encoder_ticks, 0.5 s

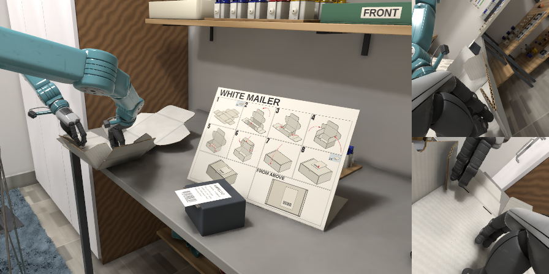R joints 80 19 -108 68 118 -34 -60, 508 -28 817, 5 1 -100, 4 100 1, 46, tips 15 20 124, 21 78 125, 4 84 125. L joints 80 43 -119 108 35 -4 20, 398 62 839, 17 -26 -95, -16 95 -28, 0, tips 10 -43 120, 22 -47 125, 3 -51 126. Torso joints 335. Base. Camera 27 -1091 1269, 60 73 -33, 77 -63 2
2955,2265,814,2817,3394,1665,1365,46,15,20,124,21,78,125,4,84,125,2959,2540,699,3275,2451,1999,2280,0,10,-43,120,22,-47,125,3,-51,126,335,0,0,2048

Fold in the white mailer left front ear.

2943,2265,814,2807,3394,1665,1354,58,15,10,125,21,83,126,4,83,126,3232,2488,491,3309,2537,2093,2344,1,10,-41,121,22,-49,125,3,-50,125,334,0,0,2048
